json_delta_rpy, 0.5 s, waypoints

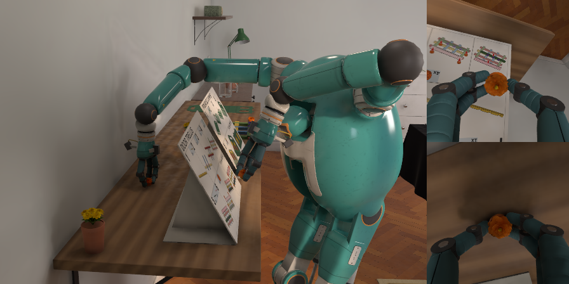R 561 -241 19, 1 -1 -100, -70 -72 0, 21, tips 0 -19 144, 12 19 146, -12 19 146. L 429 214 176, 42 -3 -91, 27 96 9, 22, tips 0 20 145, 12 -20 146, -12 -19 146. Base. Camera 984 1238 582, -40 -88 -27, -91 41 1

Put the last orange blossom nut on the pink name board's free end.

{"right": {"position": {"x": -4.1, "y": -9.1, "z": 40.0}, "rotation": {"roll": -0.6, "pitch": -2.9, "yaw": 3.5}, "grip": 0.05, "thumb": {"thumb_x": 0.0, "thumb_y": 14.9, "thumb_z": -4.8}, "index": {"index_x": 0.0, "index_y": -12.3, "index_z": -4.4}, "middle": {"middle_x": 0.0, "middle_y": -12.3, "middle_z": -4.4}}, "left": {"position": {"x": -1.8, "y": 0.8, "z": -4.0}, "rotation": {"roll": 0.4, "pitch": -0.6, "yaw": -0.1}, "grip": 0.05, "thumb": {"thumb_x": 0.0, "thumb_y": -8.1, "thumb_z": -2.9}, "index": {"index_x": 0.0, "index_y": 8.1, "index_z": -2.2}, "middle": {"middle_x": 0.0, "middle_y": 5.5, "middle_z": -1.4}}, "base": {"forward": -0.2, "left": -0.4, "turn_left": 0.0}}
